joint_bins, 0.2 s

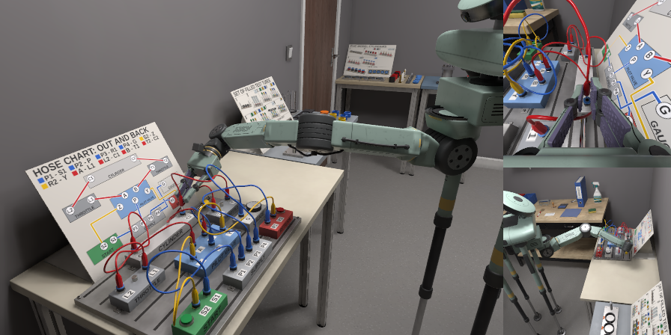R joints -10 103 115 65 -54 -101 66, 939 -16 101, 42 80 -43, 89 -46 0, 11. Torso joints 607. Base. Camera 743 890 579, 0 -92 -40, -100 1 -3

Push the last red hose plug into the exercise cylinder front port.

128 128 128 128 128 128 128 0 128 128 128 128
